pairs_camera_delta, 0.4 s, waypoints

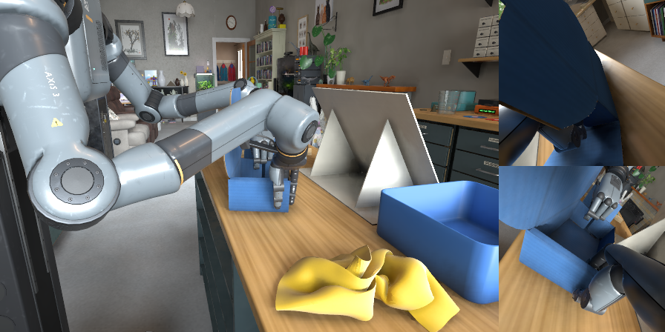R 64 78 706, -5 96 28, 11 -28 96, 4, tips 17 35 122, 24 55 124, 6 56 123, -14 63 124. L 24 8 909, 2 98 19, -20 -18 96, 0, tips 16 -44 106, 25 -58 109, 6 -45 63, -14 -43 56. Base. Camera 1096, -1 -96 -27

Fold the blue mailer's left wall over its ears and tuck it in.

R: position x=-1 y=-1 z=+2 rotation rx=+0.2 ry=-0.3 rz=-0.1 grip=-4 thumb thumb_x=+0 thumb_y=+1 thumb_z=+0 index index_x=+0 index_y=-2 index_z=-1 middle middle_x=+0 middle_y=+1 middle_z=+0 ring ring_x=+0 ring_y=-7 ring_z=-2 | L: position x=+0 y=+2 z=+1 rotation rx=+0.1 ry=-0.1 rz=+0.0 thumb thumb_x=+8 thumb_y=-20 thumb_z=-15 index index_x=-1 index_y=+19 index_z=-14 middle middle_x=+0 middle_y=+0 middle_z=+0 ring ring_x=+0 ring_y=+0 ring_z=+0 | base forward=+0 left=+0 turn_left=+0.0
